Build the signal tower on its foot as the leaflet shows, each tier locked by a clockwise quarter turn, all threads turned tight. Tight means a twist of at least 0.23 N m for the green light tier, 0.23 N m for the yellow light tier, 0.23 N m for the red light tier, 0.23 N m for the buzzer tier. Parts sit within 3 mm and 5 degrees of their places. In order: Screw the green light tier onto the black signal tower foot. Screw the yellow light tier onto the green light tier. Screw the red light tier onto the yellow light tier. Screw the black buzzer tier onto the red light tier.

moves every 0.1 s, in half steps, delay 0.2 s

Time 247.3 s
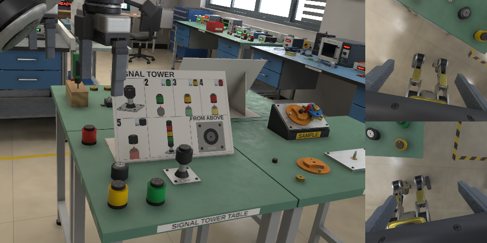C520 R467548414500600500564500423110e453509345 L414551486500600500564500423110e347509507

hold
B501500496
B503500487
B505500474
B508500462
R502500498 L502500498 B511499451
B513499442
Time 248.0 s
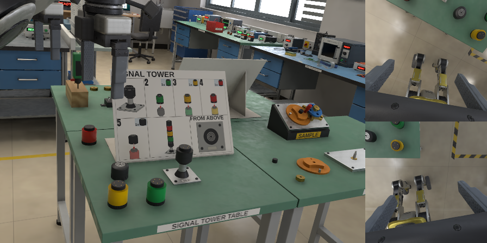C520 R469547407500600500558500419110e450509339 L422551483500600500558500419110e356509509

B514499435
R500500498 B514499429
B515499426
L502500498 B516499426
B515499428
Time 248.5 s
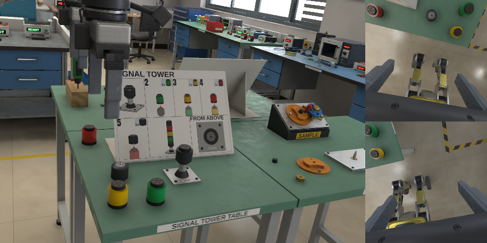C520 R474547382500600500535500407110e438509322 L447551468500600500535500406110e390509510

B514499433
B513499439
B511500447
L500500502 B509500457
R498500502 B507500468
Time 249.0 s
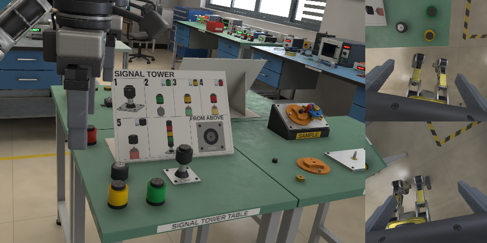C520 R472548358500600500511500401110e422509308 L467551447500600500511500401110e422509502

L498500502 B504500480
R500500502
L498500502
hold
hold
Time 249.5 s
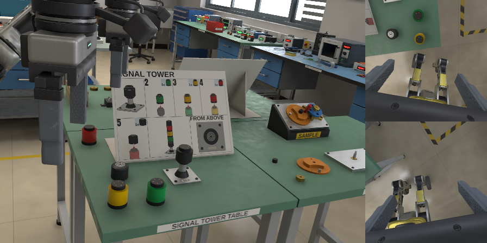C520 R470547353500600500505500400110e417509306 L471551442500600500505500400110e430509499

hold
hold
L500502500500498500473
L507514503500484500500
L513532508500470500500
L522558515500464500500
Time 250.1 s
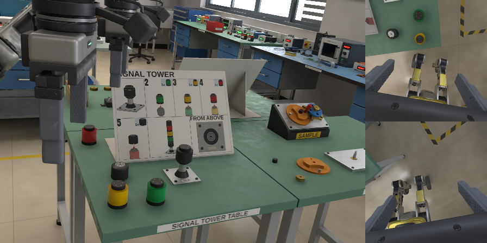C520 R470548353500600500505500400110e417509306 L471551442500600500507500400086e430510500

L531578520500464500500
L535588521500464500500e516524510
L537590521500464500500e515522508
L535590521500464500500e519526507
L536592523500464500500e521530505
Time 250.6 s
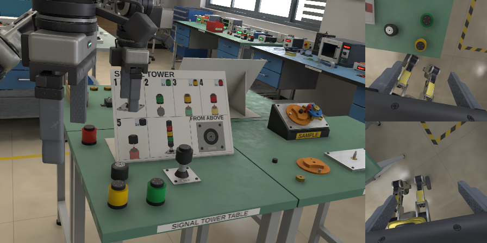C520 R470548353500600500505500400110e417509306 L479570447500600500540500408083e434515502

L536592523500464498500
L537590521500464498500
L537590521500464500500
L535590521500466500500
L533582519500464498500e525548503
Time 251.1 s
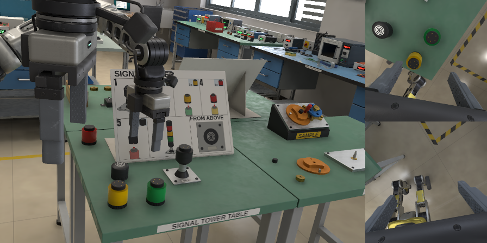C520 R470548353500600500505500400110e417509306 L489596453500600500569500428083e441525503

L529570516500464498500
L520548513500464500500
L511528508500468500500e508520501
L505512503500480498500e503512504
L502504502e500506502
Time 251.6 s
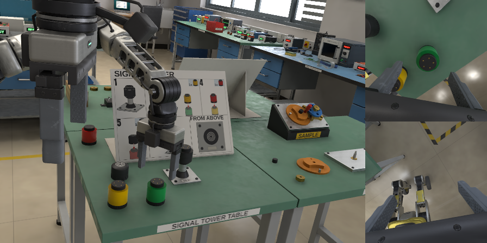C520 R470548353500600500505500400110e417509306 L497614457499600500590501455083e446535502

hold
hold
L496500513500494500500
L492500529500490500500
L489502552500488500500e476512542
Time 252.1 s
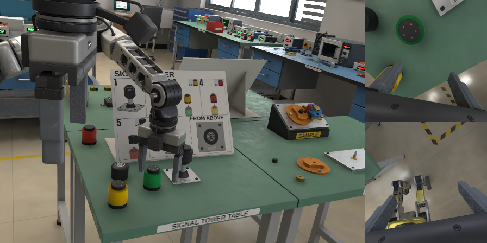C520 R470548353500600500505500400110e417509306 L497615458500600500592500461083e446536503

L485508567500488500500e469522553
L486526559500488500500
L492542540500486500500
L497556519500486502500e502538512
L499562506500488500500e509544505
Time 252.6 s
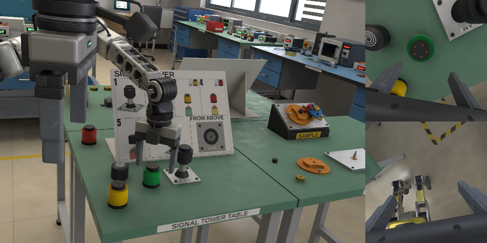C520 R470547353500600500505500400110e417509306 L494619472500600500596499472083e440541513

L500550500
L500528498500498500500
L500512498
hold
hold
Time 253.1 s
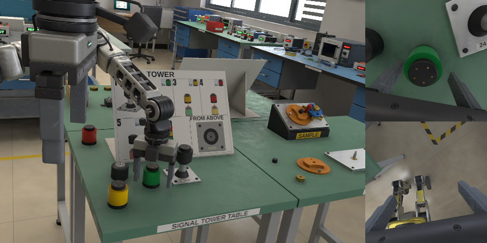C520 R470548353500600500505500400110e417509306 L494631473500600500598500479083e441547514

L500500500500500500462
hold
hold
hold
L500498500
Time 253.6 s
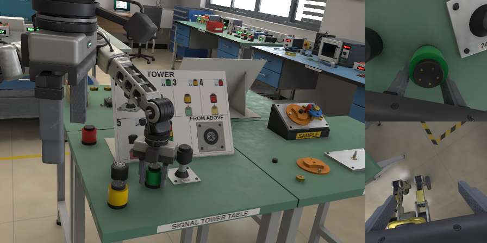C520 R470548353500600500505500400110e417509306 L494632473500600500598500479045e441548514

L502490502
L502476502500498500500
L505454503500486500500
L505436505500472500500
L507426507500468500500
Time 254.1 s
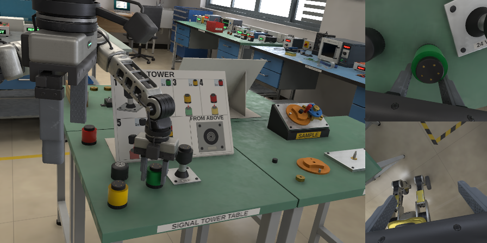C520 R470548353500600500505500400110e417509306 L494626474500600500599500484045e440545514

L509422509500466500500
L516424516500466500500
L522430523500466500500e495470493
L533448534500466500500
L542466540500466500500
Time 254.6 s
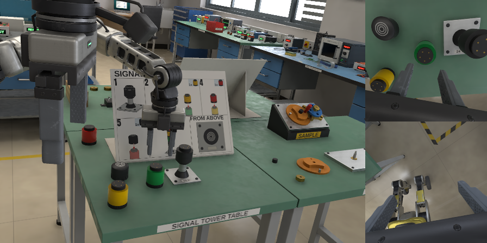C520 R470548353500600500505500400110e417509306 L498605477500600499599500516045e437537515

L549486547500468502500
L552500553502468502500
L545510548502466500500
L536516537500466498500
L525516523500468498500
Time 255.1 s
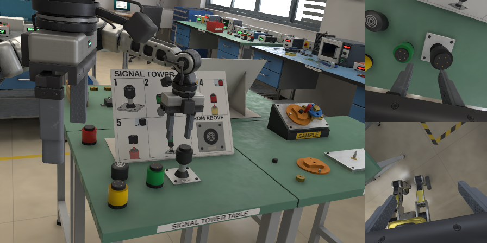C520 R470548353500600500505500400110e417509306 L511602490499600500588501547045e442538510

L516512512502470500500
L507506505502480500500
hold
hold
hold
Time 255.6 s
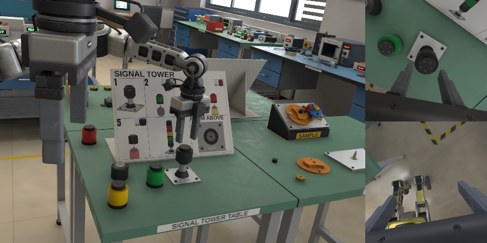C520 R470548353500600500505500400110e417509306 L514604494500600500576500565045e444541508

L495500497500486500538
L493500495500470500500
L486500490500464500500
L480500485500464500500
L471500478500466500500
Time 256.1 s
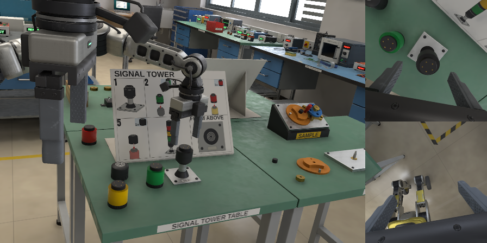C520 R470548353500600500505500400110e417509306 L513604492500600500563500578083e443540509

L466498475500466500500
L464500473500466500500
L466502473500464500500e484496516
L466506473498464500500
L468512474498464500500
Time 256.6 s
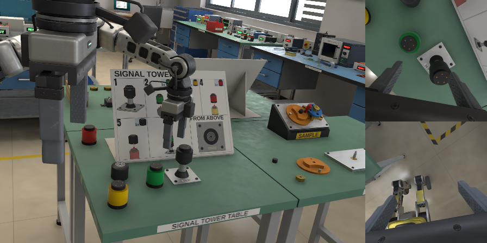C520 R470548353500600500505500400110e417509306 L504604486501600501534499594083e438537513

L473520478500466500500
L475528483500466502500
L482530486500464502500
L488528490500464500500e499518508
L491524493500466500500
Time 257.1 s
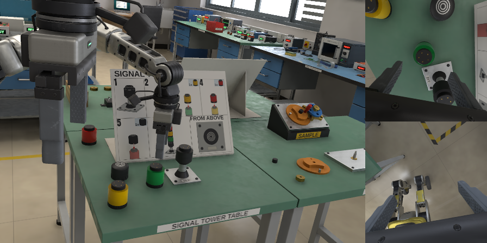C520 R470548353500600500505500400110e417509306 L497610480500600500500500600083e436537515

L493520497500466500500
L498514498500466500500
L500508498500468500500
L500504500500480500500
hold
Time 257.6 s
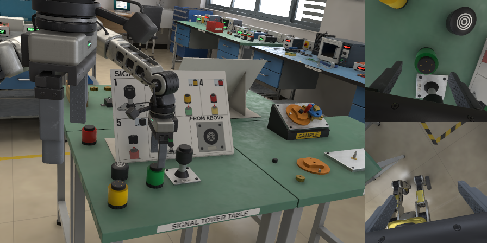C520 R470548353500600500505500400110e417509306 L495615479500600500468500595083e437540516

hold
L500522500
L500546500
L500562500
L500564502e510538501
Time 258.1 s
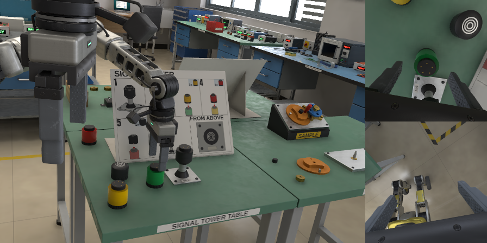C520 R470548353500600500505500400110e417509306 L495620479500600500465500594083e438542516

L500550500e507538503
L500530500e504524501
L500514500e502508500
hold
hold
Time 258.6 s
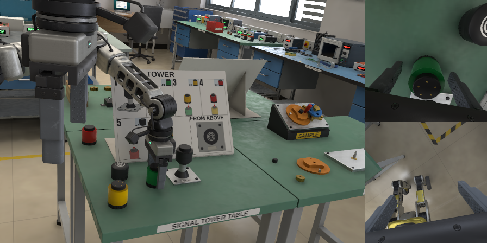C520 R470548353500600500505500400110e417509306 L495632479500600500465500594083e440549516

L500498500500500500462
hold
hold
hold
L500498500
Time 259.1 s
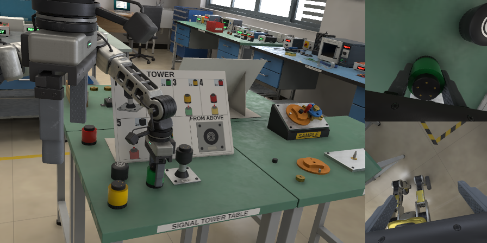C520 R470548353500600500505500400110e417509306 L495632479500600500465500594049e440549516

L500482500500500500495
L500460500
L500430500
L502406502
L511398506
L520406515
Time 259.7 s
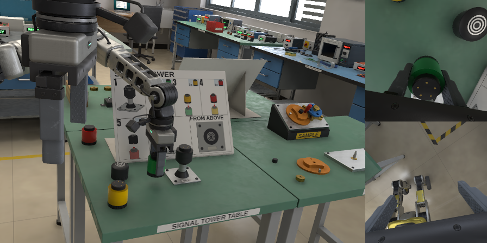C520 R470548353500600500505500400110e417509306 L495617479500600500465500594049e437543517

L539430531
L557458542e519490477
L566488549e530502469
L566508549
L548518538
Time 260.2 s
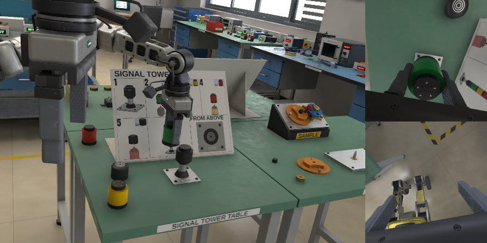C520 R470547353500600500505500400110e417508306 L507601488500600500465500594049e440539512

L527518520
L511512508
hold
hold
hold
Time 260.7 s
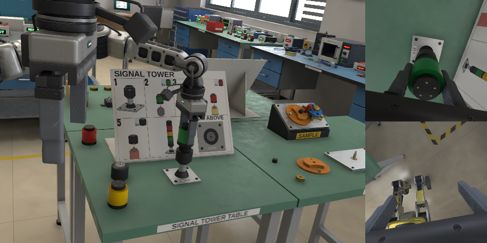C520 R470548353500600500505500400110e417509306 L515604494500600500465500594049e444542509

L500504502
L502510502
L500514500
L500516498
L500516500
L500512500500504500500
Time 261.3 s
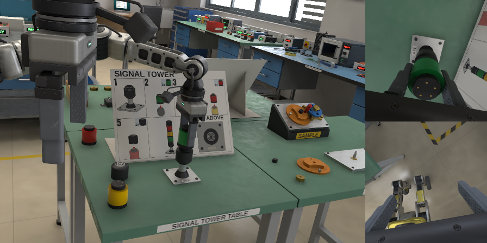C520 R470548353500600500505500400110e417509306 L515607494500600501465500594049e445544509

L500506500500528500500
L500502500500558500500
L500502500500582500500
L500502500500598500500
L500502500500606500500
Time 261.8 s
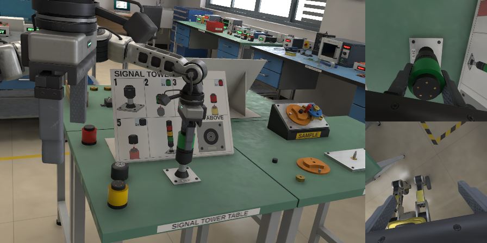C520 R470548353500600500505500400110e417509306 L515609494500600500495500600049e445545509

L500502500500606500500
L500502500500600500500
L500502500500592500500e500500500
L500502500500574500500
L500502500500558500500
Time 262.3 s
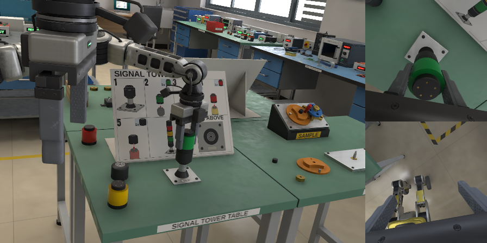C520 R470548353500600500505500400110e417509306 L515609494500600500579500561049e444547510

L500502500500542500500
L500502500500530500500
L502500500500520500500
hold
hold
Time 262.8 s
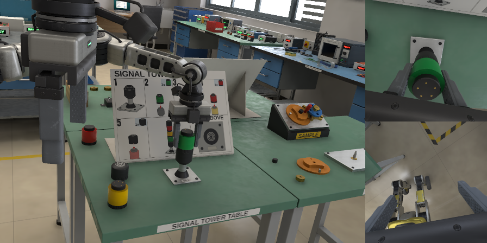C520 R470548353500600500505500400110e417509306 L514609494500600500597500524050e444547510

L500502500500504500533
hold
hold
hold
L502498498
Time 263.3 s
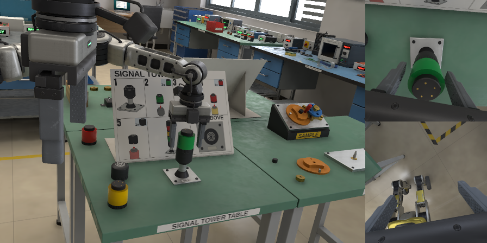C520 R470548353500600500505500400110e417509306 L515609494500600500598500521082e444548510

L504498485
L505496467
L503494439500494500500
L498492417500490500500
L483492410500488500500
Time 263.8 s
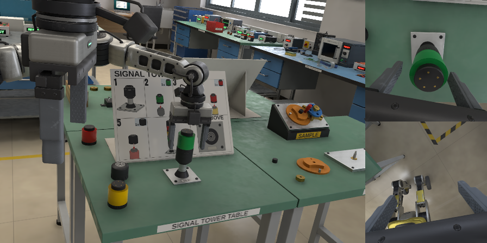C520 R470548353500600500505500400110e417509306 L515609486500600500597500523082e446547507

L463494412500488500500
L443496425500488500500e489476508
L425498440500488500500
L413500456500488500500
L408504465498488500500
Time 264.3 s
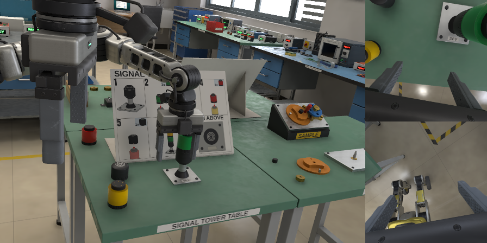C520 R470548353500600500505500400110e417509306 L503607464501600500594499533082e445542507

L408510465498488502500
L412518464500488502500
L424524464500486502500e491496509
L439528466498486502500e500494498
L460526475498488500500e503500495
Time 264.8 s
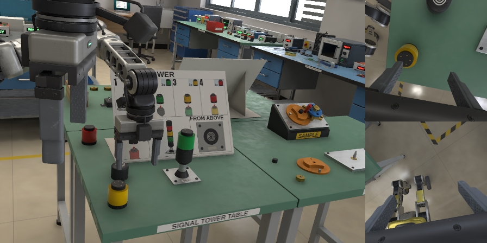C520 R470548353500600500505500400110e417509306 L479611454501600500590499545082e440540513

L478520485500490500500e505506495
L491510493500494502500
hold
L500500500
hold
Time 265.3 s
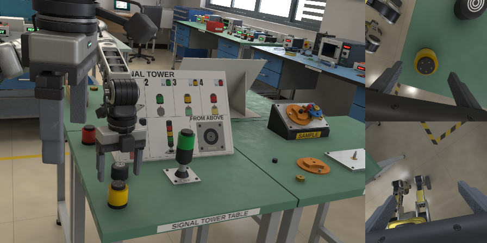C520 R470548353500600500505500400110e417509306 L473615450500600500586500551082e441540512

L500504500
L500524500
L500546500
L502560500
L502564500
L500550500
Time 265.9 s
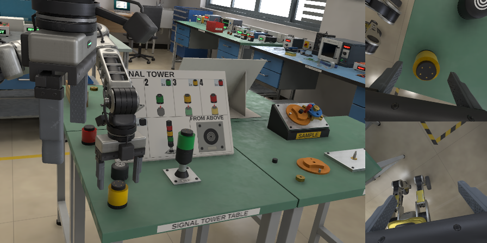C520 R470548353500600500505500400110e417509306 L473624450500600500586500551082e443545511

L498530500
L500514500
L500504500
hold
L500498500500500500463
